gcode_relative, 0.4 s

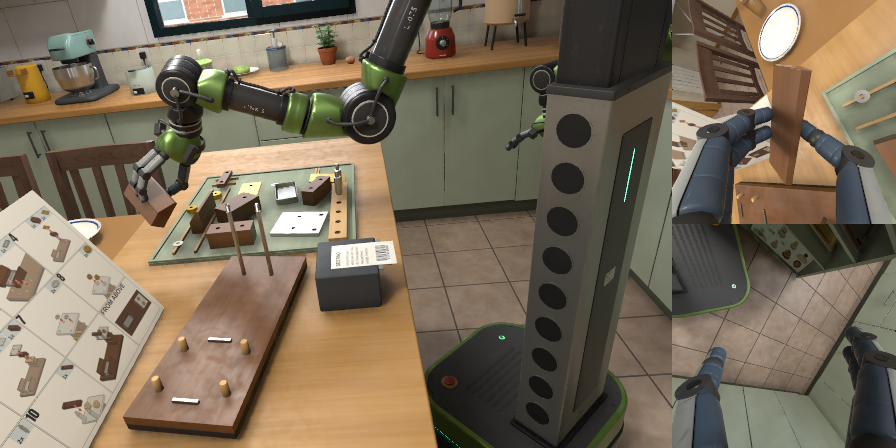R 151 -223 856, 42 -2 -91, 91 -4 42, 126, tips 0 -75 146, 12 74 147, -12 74 147. L 407 731 1037, 19 66 -72, 24 -75 -62, 24, tips 0 21 144, 12 -20 146, -12 -20 147. Base. Camera -510 947 1386, 72 -51 -47, -62 -77 -11

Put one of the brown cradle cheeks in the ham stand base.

T1 G91 G1 X-0.3 Y0.2 Z0.1
T2 G91 G1 X-74.1 Y30.3 Z-4.1 A-8.3 B-5.6 C24.0 S9.2
